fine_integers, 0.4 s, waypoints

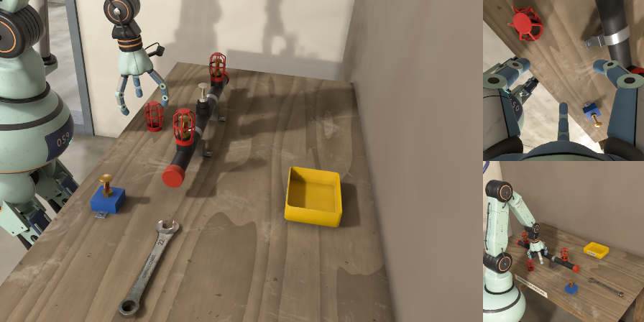R 296 30 942, 14 2 -99, 49 -87 5, 106, tips 0 -64 147, 51 29 147, -51 30 147. Base. Camera 697 -986 1471, -10 83 -55, 99 16 7
29642,2968,94202,30095,8032,2139,10572,0,-6427,14689,5127,2934,14682,-5134,2956,14677,0,0,0

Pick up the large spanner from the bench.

31408,-6924,94422,30062,4574,3406,7491,0,-5108,14691,3554,2049,14333,-3546,2010,14278,-57,12,0
